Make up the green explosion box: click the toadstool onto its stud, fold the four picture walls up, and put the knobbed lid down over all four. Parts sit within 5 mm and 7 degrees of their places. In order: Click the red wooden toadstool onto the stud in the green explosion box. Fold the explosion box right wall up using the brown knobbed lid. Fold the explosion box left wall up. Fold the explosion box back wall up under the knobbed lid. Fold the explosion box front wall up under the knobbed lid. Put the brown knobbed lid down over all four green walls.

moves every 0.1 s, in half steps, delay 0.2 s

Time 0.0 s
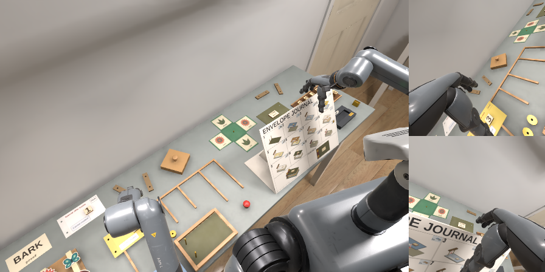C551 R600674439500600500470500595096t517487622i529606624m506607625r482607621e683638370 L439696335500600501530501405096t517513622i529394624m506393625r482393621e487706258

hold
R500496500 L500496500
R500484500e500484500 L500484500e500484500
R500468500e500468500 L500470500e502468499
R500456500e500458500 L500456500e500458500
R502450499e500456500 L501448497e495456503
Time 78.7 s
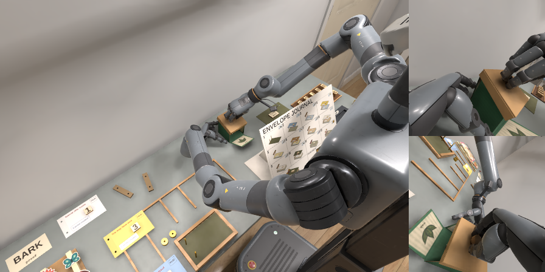C551 R525712452478593528411492456015t517529623i525561625m506561624r486543556e627617461 L511731447583550526530500405069t517512622i529397625m506456575r487460567e504670336

R494512506478500485500 Li500498499
R493514508473500481500 L497500502
R493514508472500479500 L489500504501498497500i499500500
R494514510475500480500 L480498502502496496500
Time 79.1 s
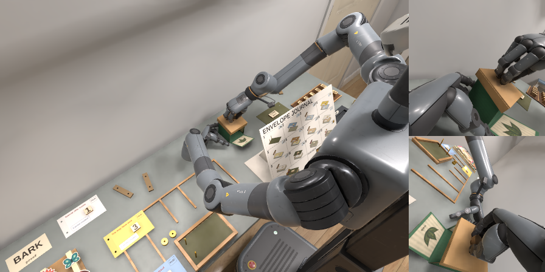C551 R525713453486598516410494457015t516529623i525561625m506561625r486543556e623615462 L512731445584547526529500404071t517512622i529394623m506456575r487460567e505672334

R497512506480500486500 L472494488505488493500
R498510504489500493500 L467492475506480487500i500499500
R499510503494500497500 L478494466507472489500i500501500
L495494468508468493500i500501500
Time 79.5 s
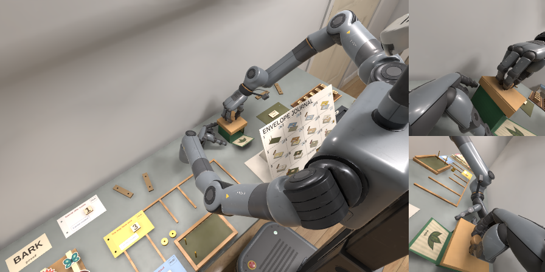C551 R524715454498600500410498457014t516530623i525561625m506561624r486543556e614613461 L508730443585543532535501406071t517512622i529394624m506456575r487460567e505672333

R501510502500500500500 L509496467510466497500
L515494470511464498500e515522413
L519498473507464500500e509512423
L521498476504464500500e493496439
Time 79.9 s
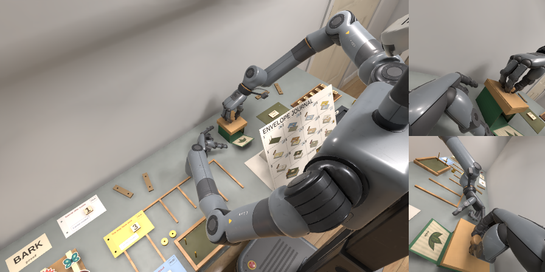C551 R524715454500600499410499457014t516530623i525561625m506561624r486543556e613613461 L506728437576536554556505418070t517512622i529395624m506456575r487460567e507679315

L523498484500470500500e446456474
L521504484494474501500e414428508
L514512480488472503500
L518520478480470502500
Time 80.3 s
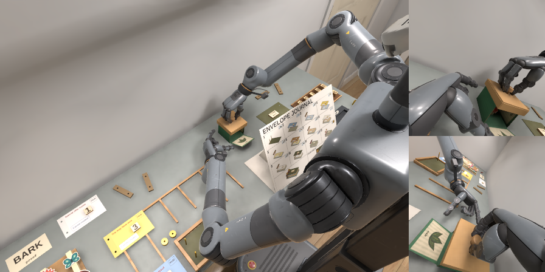C551 R524715454499600499410499457014t516530623i525561625m506561624r486543556e613613461 L511728432560536571575507434070t517512622i529395624m506456575r487460567e502676302

L518518483483476503500
L513512490488486503500
L508506498492492502500
L503504501
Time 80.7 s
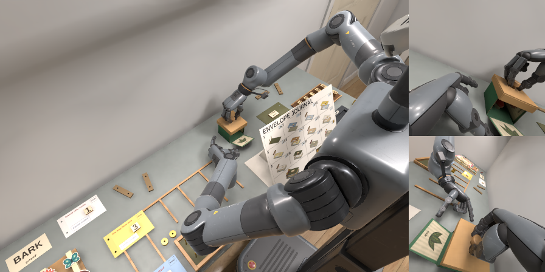C551 R524715454499600498410499457014t516530623i525561625m506561624r486543556e613613461 L514732428545545577586501449070t517512622i529395624m506456575r487460567e491665307

Rt505520493
L498500501499500498500
hold
Rt505522493i499484494
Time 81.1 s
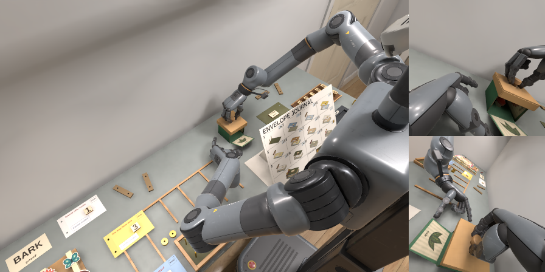C551 R524715454499600499410499457015t516530623i525561625m506561624r486543556e613613461 L515732428543547577587500451070t517512622i529395624m506456575r487460567e490664308

hold
Rt505523493m500492497
hold
L498502504
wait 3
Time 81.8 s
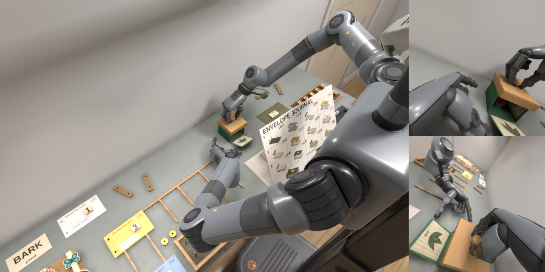C551 R524715454499600498410499457014t516529623i525561625m506560624r486543556e613613461 L515732428543547577587500451070t517512622i529395624m506456575r487460567e490664308

Rt505522493m500493497
hold
hold
hold
hold
hold
Rt505521494
hold
hold
hold
hold
hold
Rt505520494i499485494m500494498
hold
hold
hold
hold
hold
Rt505521493i499484494m500493497
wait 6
Rt505522493i499483494
hold
hold
hold
hold
hold
Rt504521494i499484494
hold
hold
hold
hold
Rt504520494i499485494m500494497
hold
hold
hold
Rt505521493i499484494m500493497
hold
hold
hold
Rt505522493i499483494m500492497
hold
hold
hold
hold
hold
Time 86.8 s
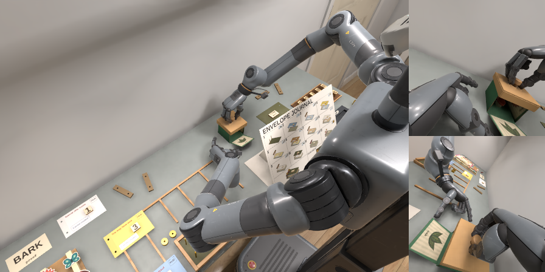C551 R524715454500600499410499457014t516530623i525561625m506560624r486543556e613613461 L515732428543547577587500451070t517512622i529395624m506456575r487460567e490664308

Rt504521494i499484494m500493498
hold
hold
Rt504520494i499485494m500494497
Rt504519494
Rt504518495
Ri499485495
Rt504520494i499485494
hold
hold
hold
Rt504521493i499484494m500493497
hold
hold
Rm500492497
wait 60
R501508502497500499500 L502502503
R501506502495500499500 L507502508
R499502503489500493500 L513504515
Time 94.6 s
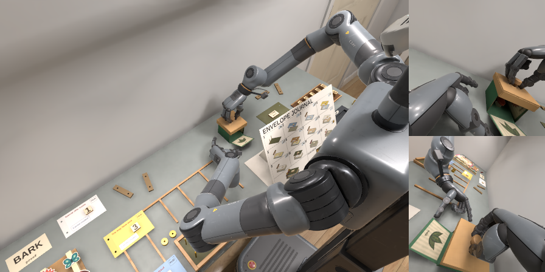C551 R524715454500600499410499457014t516530623i525561625m506560624r486543556e613613461 L515732428543547577587500451070t517512622i529395624m506456575r487460567e490664308

R498500504483500487500 L519504521
R497496506477500483500 L518500524500498500500
R495494507473502481500 L510494522
R496494509472502479500 L500484523500498500500
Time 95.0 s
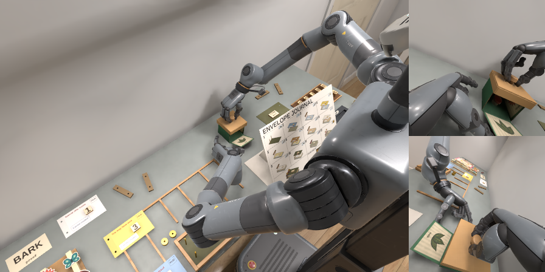C551 R523714454507599489410501457014t517529623i525561625m506560624r486543556e609612461 L518733431543547577587500451070t517512622i529395624m506456575r487460567e492665311

R494494510474500478500 L487478526500496500500
R493494508474500478500t503523493i499483494 L477484532500496500500t500501500
R494494506475500480500e463536487 L472494535500496500500
R498496504482500485500e479534491 L472500535500496500500
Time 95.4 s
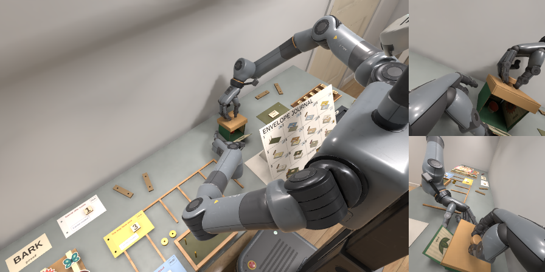C551 R523712456521593471410506456014t517529623i525561625m506559623r486543556e601615459 L517729437541547578589500454071t517513622i529395624m506456575r487460567e491665316

R499498503491500492500 L474504531500496500500
Rt503521494i499485495m500494498 L481504523
R502500496502500503500t503519494i499486495m500495498 L486504515500498500500t500498501
R505504493511500507500t503518495 L492504507
